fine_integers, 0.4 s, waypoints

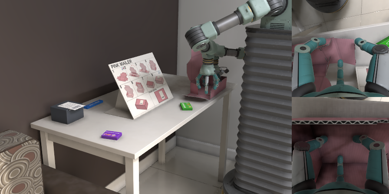R 459 -88 777, 1 0 -100, 37 93 0, 73, tips 0 -45 146, 39 21 146, -38 21 146. L 365 165 838, 3 -8 -100, -43 90 -8, 83, tips 0 49 146, 43 -25 147, -43 -25 147. Base. Camera -510 1855 1373, 59 -75 -30, -79 -61 0
45861,-8814,77688,5970,30776,38,7293,0,-4540,14646,3917,2104,14559,-3796,2130,14605,36494,16541,83763,-6851,30482,-1300,8283,0,4925,14616,4295,-2460,14661,-4282,-2482,14674,0,0,0

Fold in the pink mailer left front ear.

45626,-8893,76208,5964,30837,-1,7330,0,-4395,14639,3816,2295,14743,-3873,2299,14669,36750,15091,81622,-7087,30386,-1477,8310,0,4943,14616,4324,-2481,14663,-4332,-2510,14668,0,1,0
